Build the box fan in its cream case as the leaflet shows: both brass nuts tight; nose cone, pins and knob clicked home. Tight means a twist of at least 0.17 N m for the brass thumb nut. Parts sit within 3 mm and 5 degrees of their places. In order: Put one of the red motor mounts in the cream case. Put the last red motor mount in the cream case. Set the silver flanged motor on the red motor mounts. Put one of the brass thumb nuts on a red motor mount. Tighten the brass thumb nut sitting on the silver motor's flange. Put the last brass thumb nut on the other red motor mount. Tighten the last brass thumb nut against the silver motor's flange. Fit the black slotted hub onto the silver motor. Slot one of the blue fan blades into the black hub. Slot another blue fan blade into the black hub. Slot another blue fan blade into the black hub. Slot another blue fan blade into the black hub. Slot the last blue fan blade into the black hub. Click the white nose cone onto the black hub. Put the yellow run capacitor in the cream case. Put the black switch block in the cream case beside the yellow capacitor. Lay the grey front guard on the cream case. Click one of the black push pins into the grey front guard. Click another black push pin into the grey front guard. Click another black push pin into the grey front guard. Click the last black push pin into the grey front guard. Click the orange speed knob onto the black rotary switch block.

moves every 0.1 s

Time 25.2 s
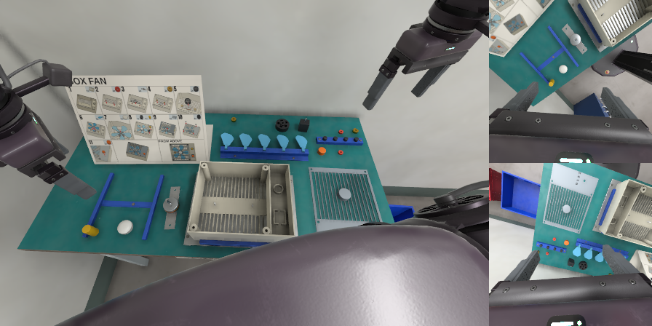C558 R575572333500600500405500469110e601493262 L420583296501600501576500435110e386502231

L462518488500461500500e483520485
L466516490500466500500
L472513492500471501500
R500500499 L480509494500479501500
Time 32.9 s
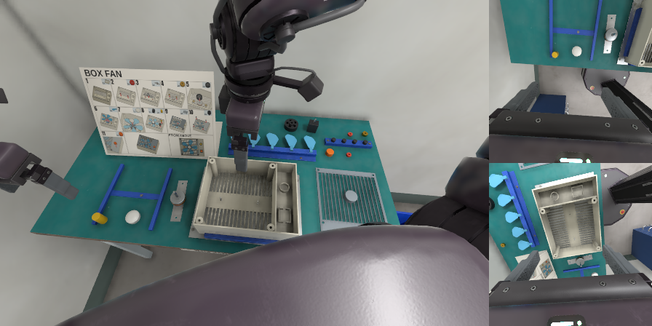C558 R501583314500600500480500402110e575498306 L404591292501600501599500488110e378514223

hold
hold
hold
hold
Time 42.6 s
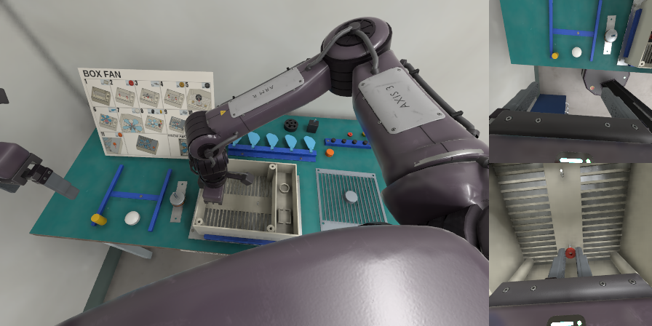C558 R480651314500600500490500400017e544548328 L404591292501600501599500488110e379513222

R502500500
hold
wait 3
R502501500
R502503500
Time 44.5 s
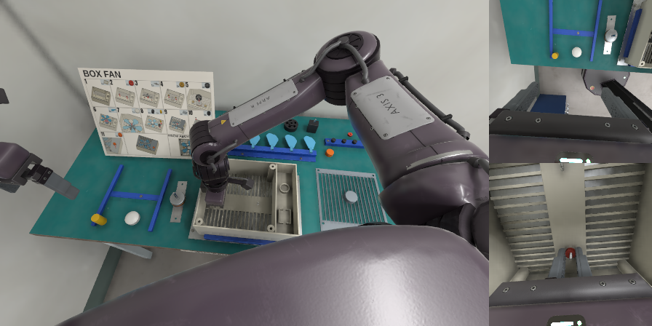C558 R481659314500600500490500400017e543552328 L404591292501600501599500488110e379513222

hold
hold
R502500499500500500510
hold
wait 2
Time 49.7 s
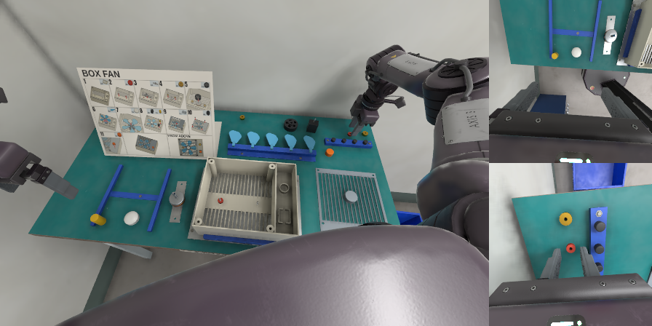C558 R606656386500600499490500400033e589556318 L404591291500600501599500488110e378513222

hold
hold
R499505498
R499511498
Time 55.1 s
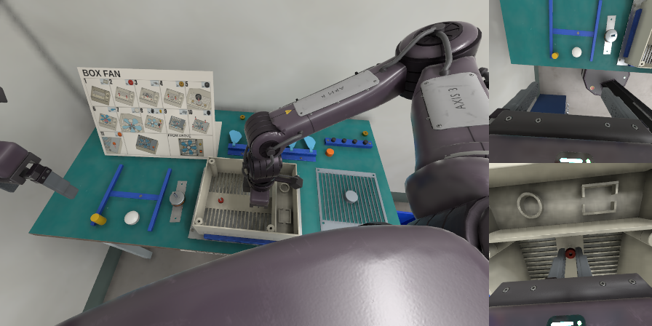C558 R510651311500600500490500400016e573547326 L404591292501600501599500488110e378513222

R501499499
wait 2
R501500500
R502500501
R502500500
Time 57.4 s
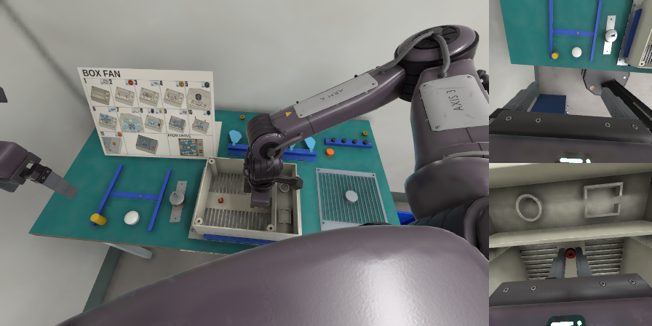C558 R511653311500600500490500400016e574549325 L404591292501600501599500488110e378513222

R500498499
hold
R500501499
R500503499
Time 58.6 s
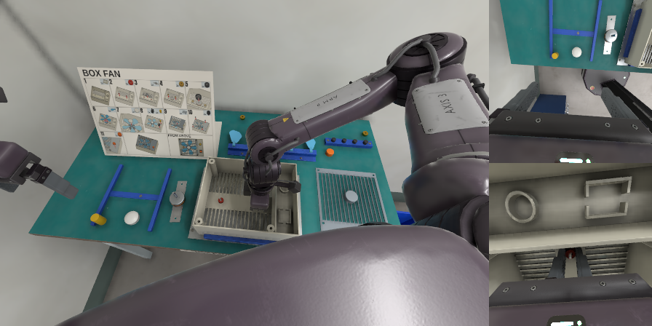C558 R510657311500600500490500400016e573551326 L404591292501600501599500488110e379513222

R501504500
hold
hold
R501499499500500500510
hold
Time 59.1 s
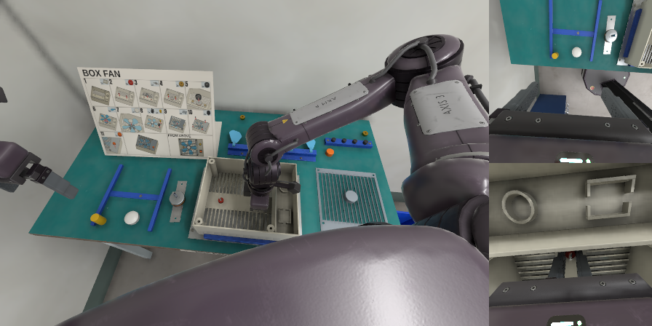C558 R510659311500600500490500400016e573552326 L404591292501600501599500488110e379513222

hold
hold
hold
R500491499
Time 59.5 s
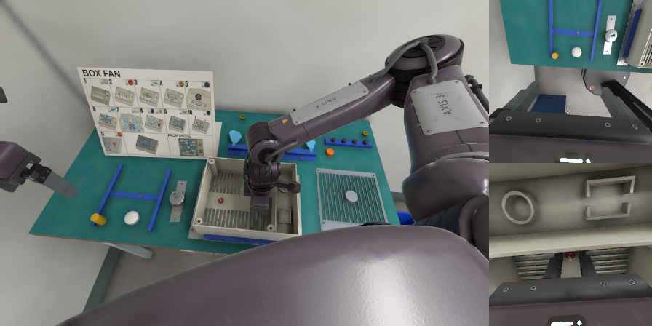C558 R510658311500600500490500400026e573552326 L404591292501600501599500488110e378513222

R500479500
R500466500
R501455499500500500504e508473497
R494452499
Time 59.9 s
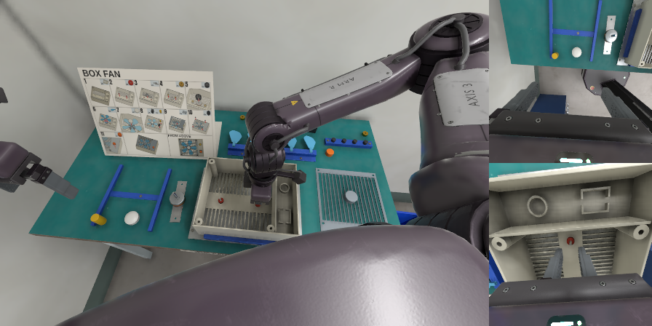C558 R510642311500600500490500400026e575544325 L404591292500600501599500488110e378513222

R484456501500499500513e488473500
R470470502e469470504
R456487503499499500510e453478507
R449497505500498500500e445491506
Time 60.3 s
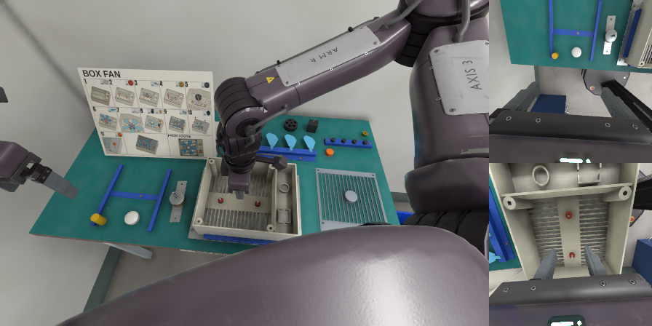C558 R497631313500600500491500400048e563533326 L404591292500600501599500488110e378513222

R449500505500498500509e447500503
R450499504500498500500
R451499504500498501504
R459499503
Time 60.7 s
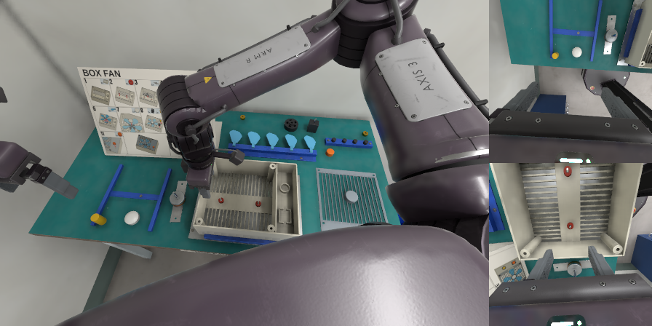C558 R472631315500600500495500400061e542533327 L404591292501600501599500488110e379513222

R469499502
R480499501
R489499501500499500500
R496500501
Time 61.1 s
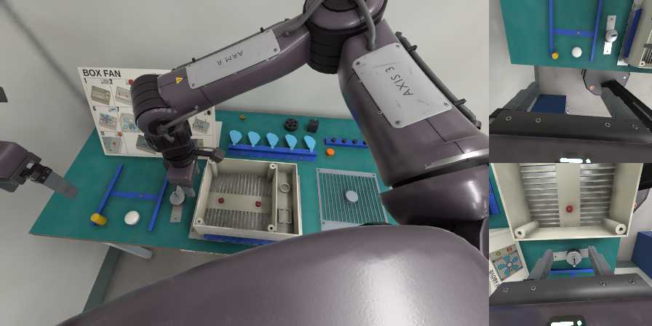C558 R464631316500600500496500400061e532534325 L405591292501600501599500488110e379513222

hold
hold
hold
hold
B501500502
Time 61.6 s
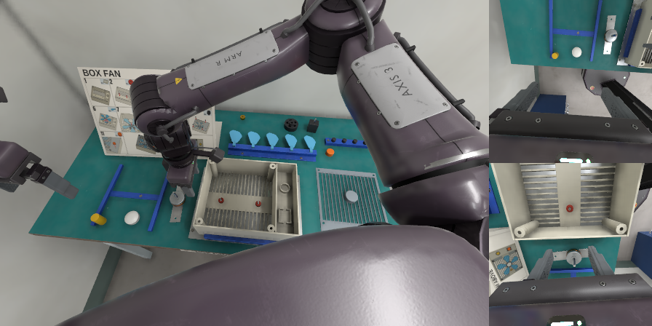C558 R464631316500600500496500400061e532534325 L404591292501600501599500488110e379513222

B504498514
B510495531
B515492546
B517491553
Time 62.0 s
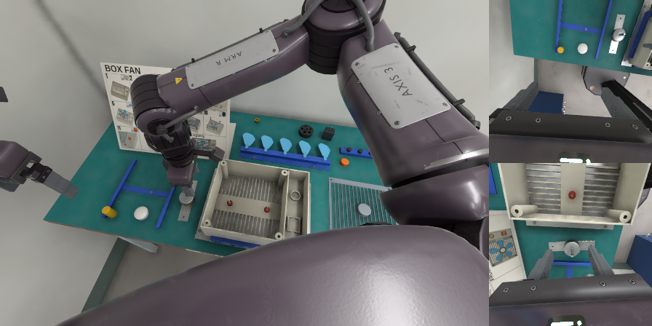C558 R464631316500600500496500400061e534534324 L404591292501600501599500488110e379513224

B516492551
B512494540
R501498497 B507497523
hold
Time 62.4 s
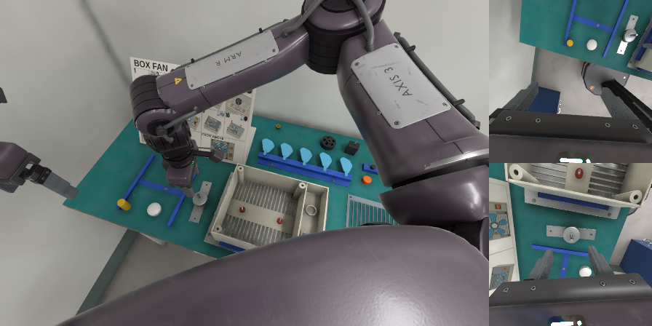C558 R464631315500600500496500400061e532534324 L405591291501600501599499488110e379513221

hold
hold
hold
hold
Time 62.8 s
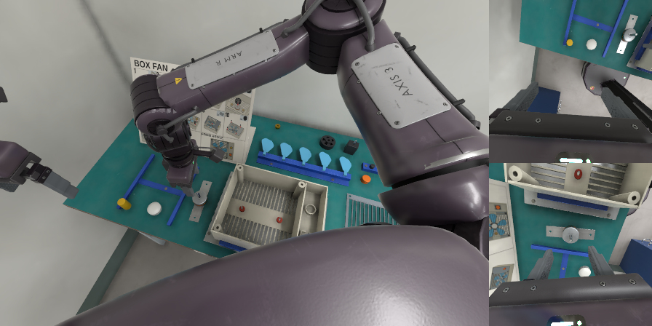C558 R464631316500600500496500400061e532534325 L404590292501600501599500488110e379513222

hold
hold
hold
hold
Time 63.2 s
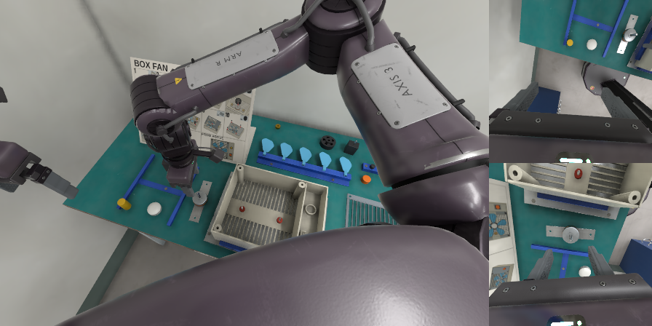C558 R464631316500600500496500400061e532534325 L404591292501600501599500488110e379513222

hold
R502512499
R502524499
R502527499
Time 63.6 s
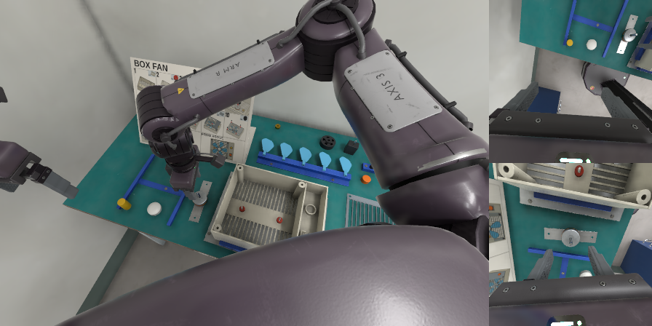C558 R464636316500600500495500400061e531538325 L404590292501600501599500488110e379513222

R502523499
R502516499
R501508499
hold
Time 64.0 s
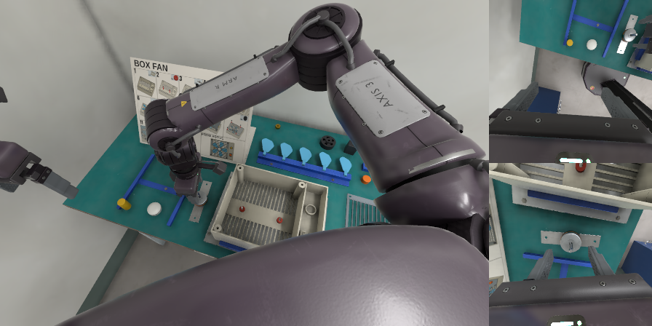C558 R464644316500600500496500400061e530542325 L404591292501600501599500488110e379513222

hold
hold
R501509499501501501500
R500519499
R501525499e492512498
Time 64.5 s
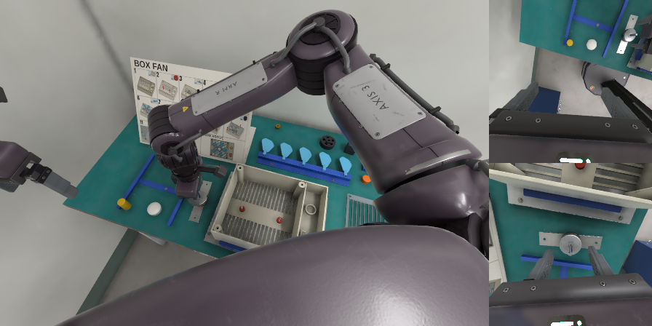C558 R464649316500600500495500400061e529545325 L404590292501600501599500488110e379513222

R501526500e492512498
R501523499e494515498
R501516499
R501510499
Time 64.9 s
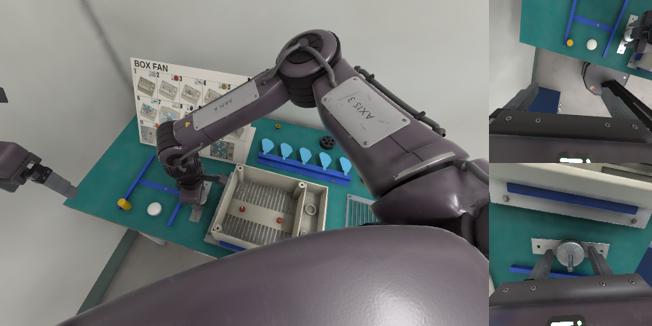C558 R464658315500600500495500400061e527551324 L404591292501600501599500488110e379513222

R501506499500500500472
hold
hold
hold
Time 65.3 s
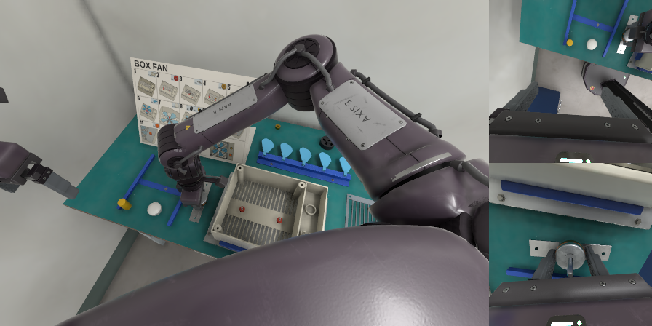C558 R464661315500600500495500400049e526552324 L404591292501600501599500488110e379513222

hold
hold
R502497500
R502486500
R501472499
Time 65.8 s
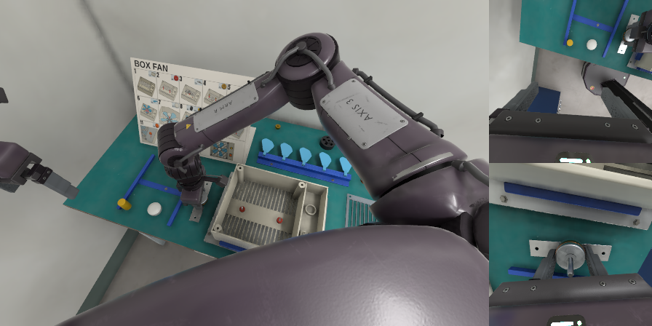C558 R464658316500600500495500400049e527550324 L404591292501600501599499488110e379513222

R501457499
R503448499500499500500e509469501
R510447497500492500500e513466500
R520453494500483500500e523468501
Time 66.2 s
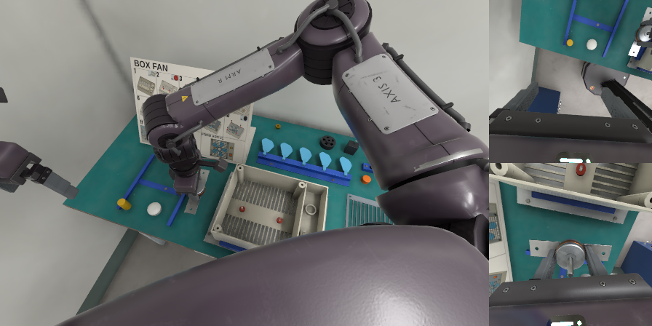C558 R465640315500600501497501400049e532537325 L404591291501600501599499488110e379513222

R535469490500471500500e532475502
R547486487500460500500e537480501
R551496486500456500500e539485500
R551499486500456499500e538488498
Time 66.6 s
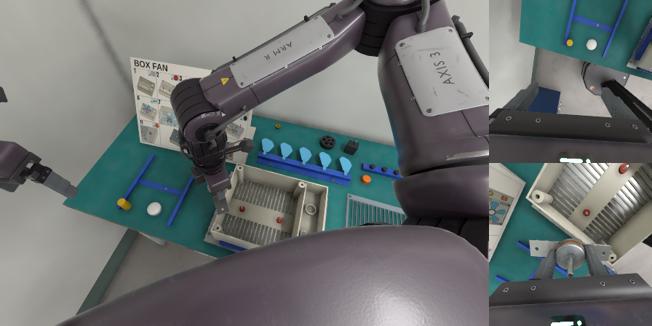C558 R481629311499600501545501411049e549528326 L404590292501600501599499488110e379513222

R551499486500456499500e540490496
R550500486500456499500e540491494
R548507486500458500500e538497493
R542515488500463500500e535511496
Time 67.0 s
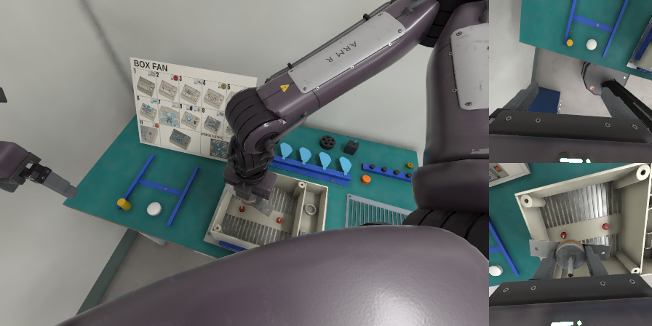C558 R505631304499600501594501466049e566524323 L404591292501600501599499488110e379513222

R526527492500477500500e519526503
R511537497500491499500e504536509
R503535500e498535508
R500526499
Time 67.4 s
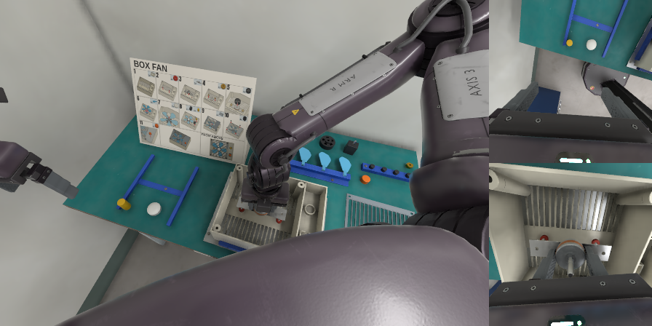C558 R512645302500600500599500487049e571538325 L404591292501600501599500488110e378513222

R500515498
R501507499
R501502499
hold
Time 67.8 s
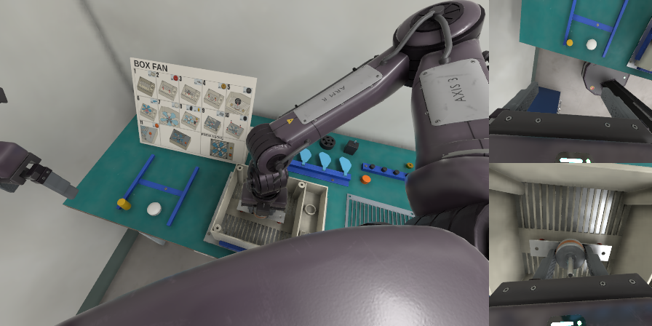C558 R512650302500600500599500487049e570542326 L404591292500600501599500488110e378513222

hold
hold
hold
R500501499
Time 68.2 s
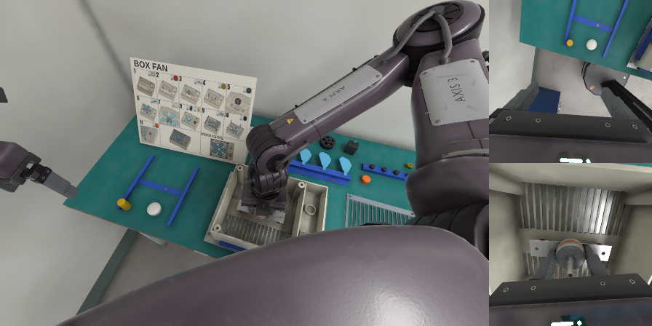C558 R512650302500600500599500486049e570542326 L404591292501600501599500488110e379513222

R500503499
R501504499
R501504500
R501505499
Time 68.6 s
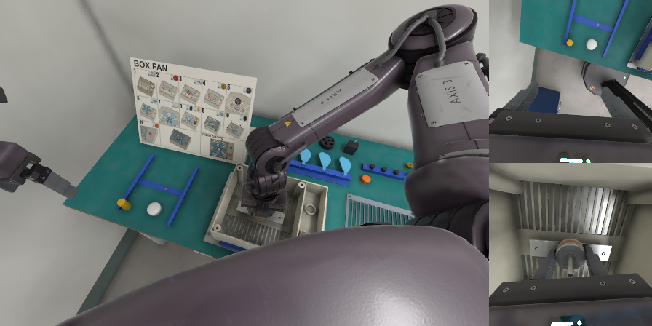C558 R512652302500600500599500486049e569543327 L404591292501600501599500488110e379513222

R501505499
R501504499
R501504499
R501504499
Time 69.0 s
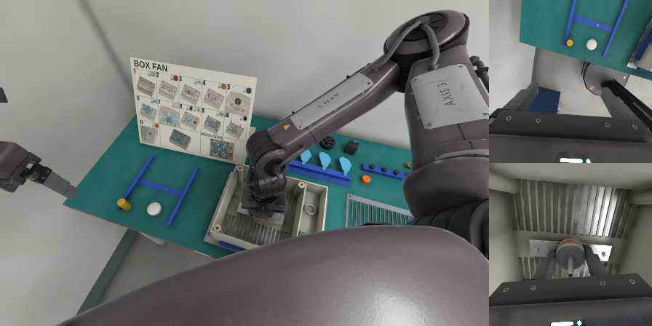C558 R512655302500600500599500487049e569545327 L404591292501600501599500488110e378513222

R500502500
hold
R501499499
hold
hold
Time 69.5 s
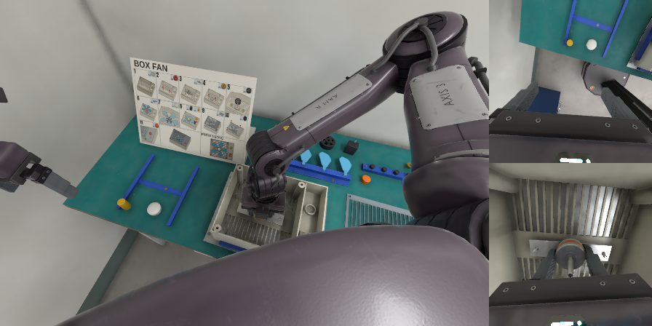C558 R512655302500600500599500487049e569545327 L404591292501600501599500488110e378513222

hold
hold
hold
R500500499500500500510
R500500500500500500508
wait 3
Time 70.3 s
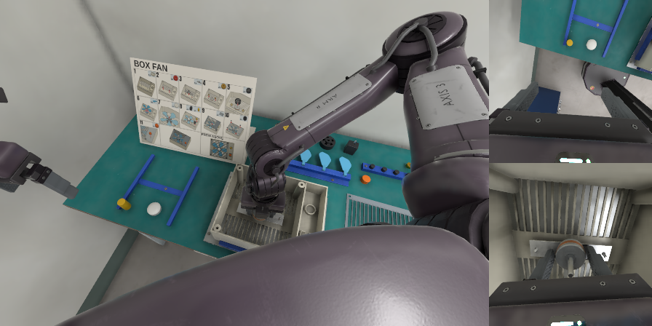C558 R512655303500600500599500486057e568545327 L404591292501600501599500488110e378513222

hold
R501495498
R501483498
R501469500
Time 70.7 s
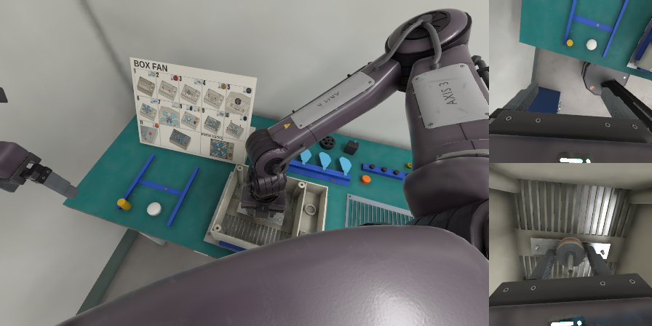C558 R511652302500600500599500486057e569543326 L404591292501600501599500488110e379513222

R502456501500501500500
R503452507499507500497
R507463523499521500500e527479488
R510477538498534501500e528489486
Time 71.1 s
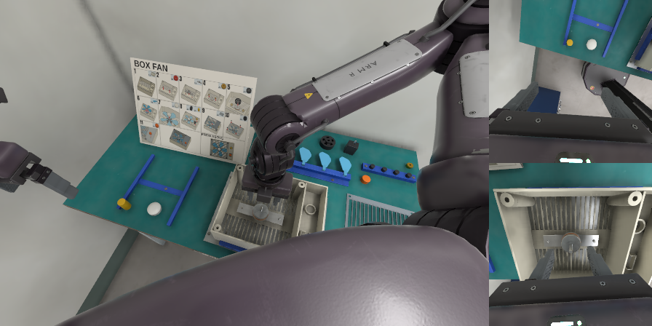C558 R512635305500600500597500478057e578533322 L404591292501600501599500488110e379513222

R512489547498542501500
R513497551498544501495
R513500551498544502500
R513500550499545502500e509506496
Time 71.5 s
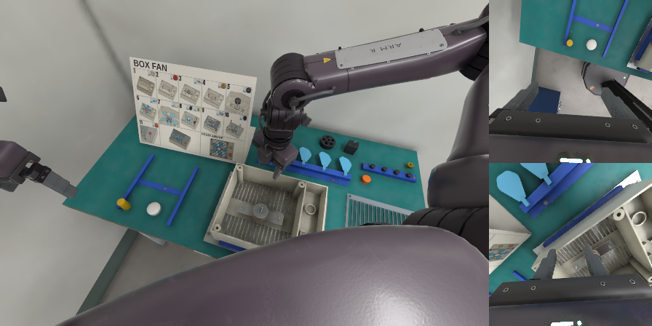C558 R518631329496600497558500418049e588535318 L404590292500600501599500488110e378513222

R512500550499545502500e503504499
R512499551500544502495
R512499551500544502500
R512499551501545502497
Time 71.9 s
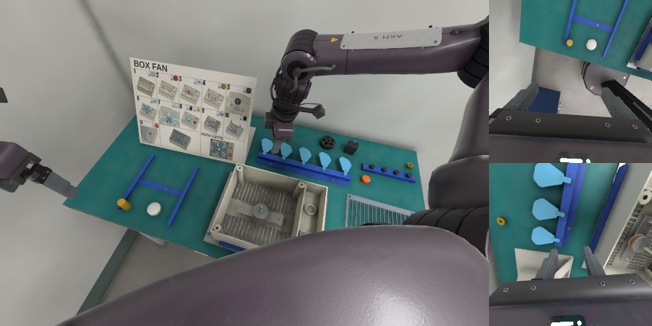C558 R523631352492600500492499400044e590538317 L404591292500600501599500488110e378513222

R513500551501544502500
R513500552501545502497e487505508
R513501552502545501500e482504510
R512505550503543501500e477508512
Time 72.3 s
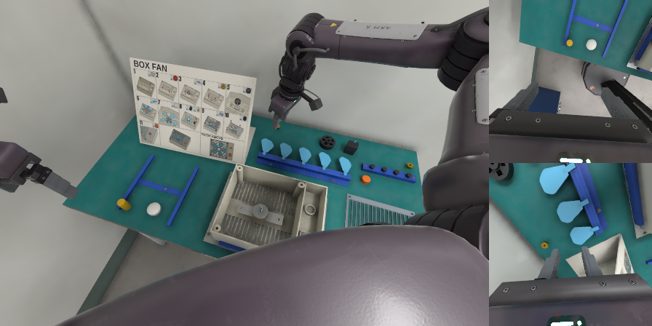C558 R529632376492599507430499429038e585540320 L404591291500600501599500488110e378513222

R511514546502540501500e473514513
R510525539502534501497e473519513
R507535526502524500500
R504539515502514500500
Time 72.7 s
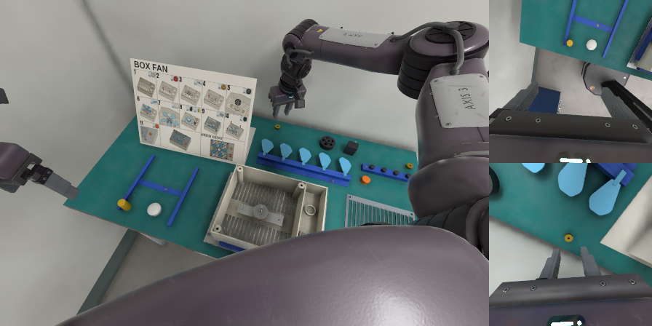C558 R534643393496599512404499473035e574548325 L404591291500600501599500488110e378513222

R501534506502506500500
R500523500
R500513498
R501506498
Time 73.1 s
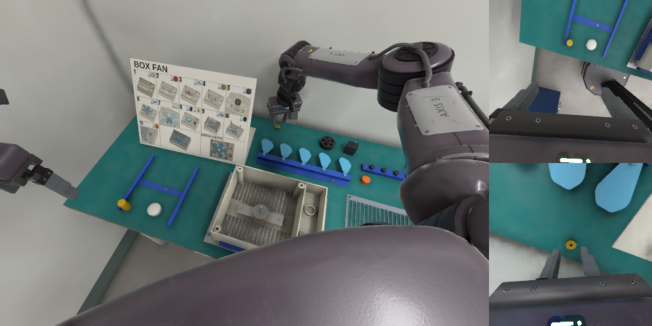C558 R534654395497599514402500479035e570555326 L404591291500600501599500488110e378514221

R500502499500500500500
R500500499
hold
hold
hold
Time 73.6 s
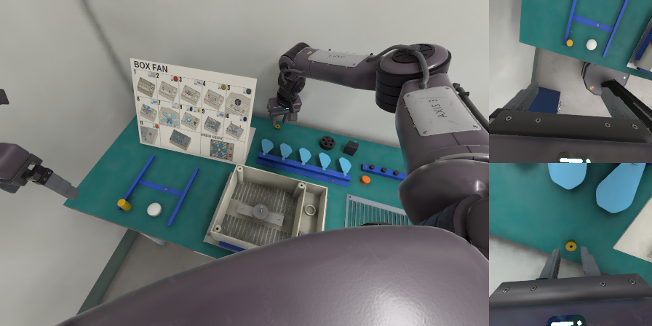C558 R534655395497599514402500479035e570555326 L404591291500600501599500488110e378514222

R500506498
R499513498
R499514498
R500510498
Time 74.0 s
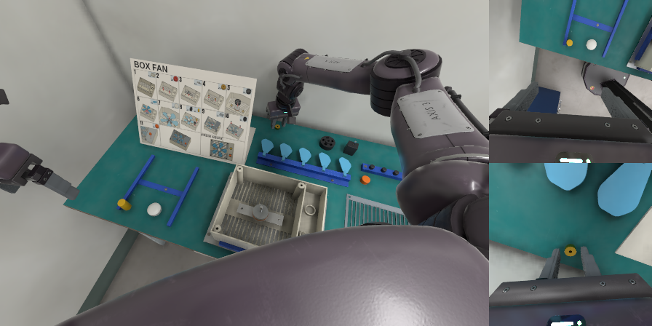C558 R533660395497599514402500479035e568558326 L404591291500600501599500488110e378514222

R501506498
R500503498500500500473
R500500499
hold
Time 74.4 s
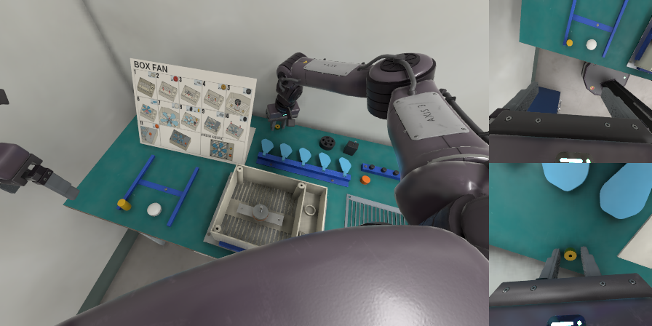C558 R533662395497599513402500479035e568559326 L404591291500600501599500488110e378514222

hold
hold
hold
R501497499
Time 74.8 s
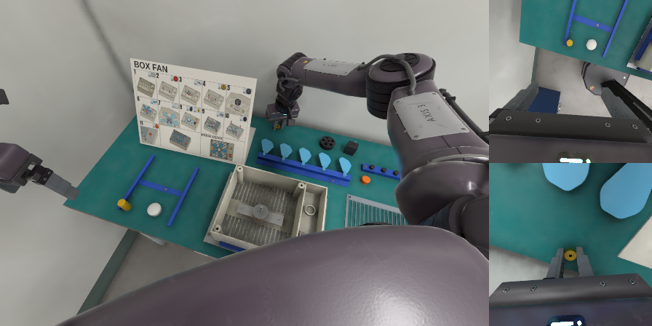C558 R534662395497599513402500479020e568559326 L404591291500600501599500488110e378514222

R501486499
R500473498
R500460497500498500500e508478500
R499451495500493500500e510472499
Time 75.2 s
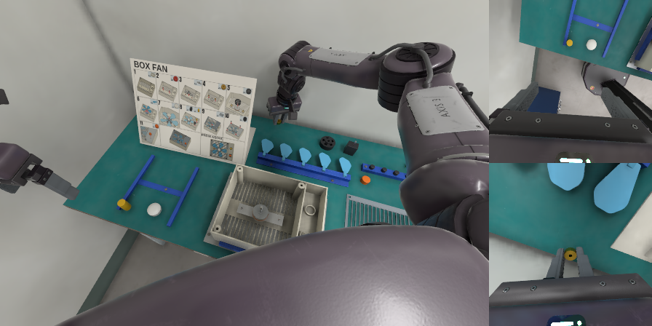C558 R533654394497599514402500478020e572553325 L404591291500600501599500488110e378514221

R497451486500481500500e515471495
R493459478500469500500
R492472473500461500500
R491483471499457500500
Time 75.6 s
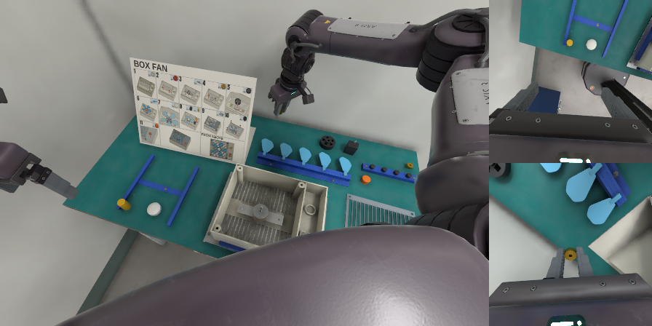C558 R531634388492599513416500446020e581541322 L404591291500600501599500488110e378513222

R491491471499456499500
R491496471500457500500e504492497
R491498470500457500500e503491497
R491498470500457500500e499492499
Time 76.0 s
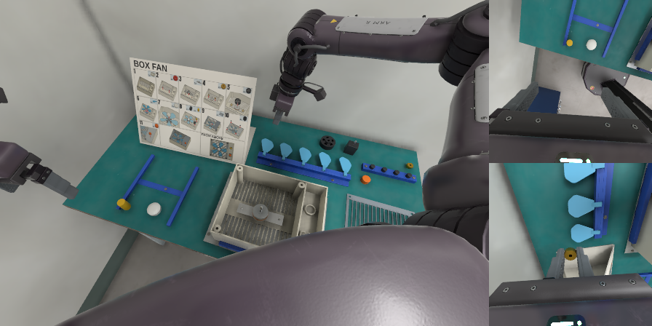C558 R526630374487599503477500403020e585537320 L404591291500600500599500488110e378513222

R491499471500457500500e497493500
R491500471500456500500e495492501
R491500470500456500500e493492502
R491499471500457500500e492491502
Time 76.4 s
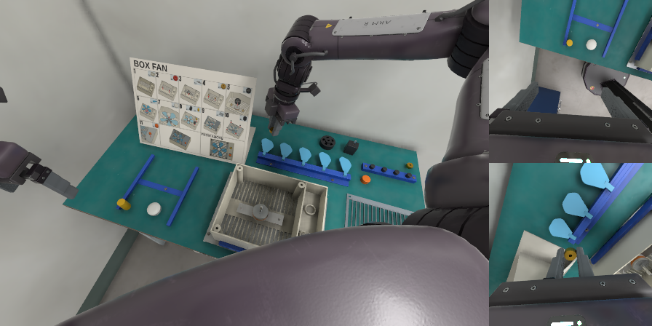C558 R522630361487599495543500409020e584534320 L404591292500600501599500488110e378513222

R491499472500457500500e492497503
R490499472500456500500e489501505
R490499472500457500500e486496505
R490499472500457500500e482491505
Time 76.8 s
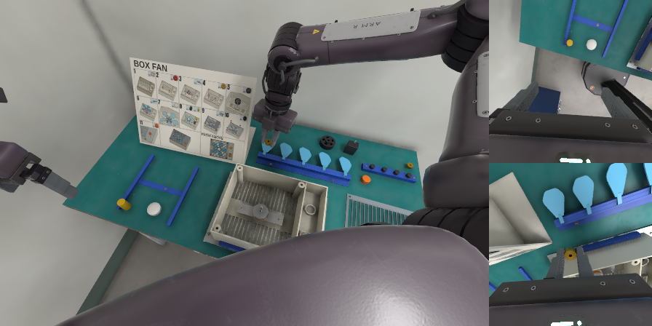C558 R518630349494599488590500455020e580531321 L404591291500600501599500488110e378513222

R490499473500456500500e480491505
R490499474500456500500e480490504
R490500474500457500500e479490504
R489499474500457500500e478489503
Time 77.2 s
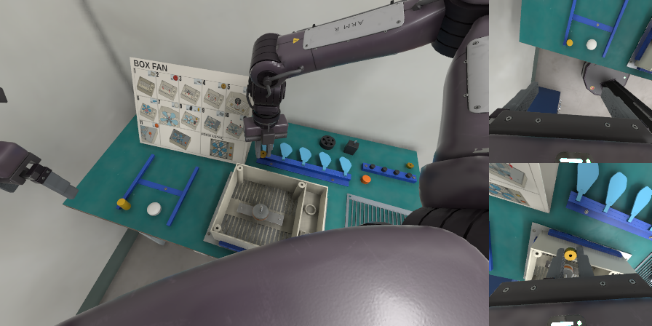C558 R513630338503599487598500522020e573527322 L404591292500600501599500488110e378513222

R489499474500457500500e477488502
R490500474499457500500
R489499475499457501500
R489499475500457501500
